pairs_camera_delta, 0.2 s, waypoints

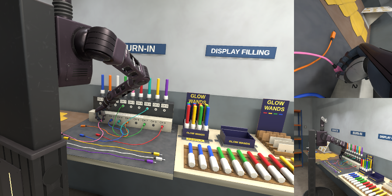R -306 144 1084, 0 90 43, -98 -8 17, 7, tips 12 29 105, 20 49 105, 6 49 105, -8 36 47, -18 35 43. Base. Camera 421, 5 -98 -20

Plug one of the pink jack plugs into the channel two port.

position x=+0 y=+0 z=-1 grip=-7 thumb thumb_x=+2 thumb_y=+14 thumb_z=-5 index index_x=+0 index_y=-6 index_z=-2 middle middle_x=-1 middle_y=-8 middle_z=-4 ring ring_x=+0 ring_y=+0 ring_z=+0 little little_x=+1 little_y=-1 little_z=+1 | base forward=+0 left=+0 turn_left=+0.0
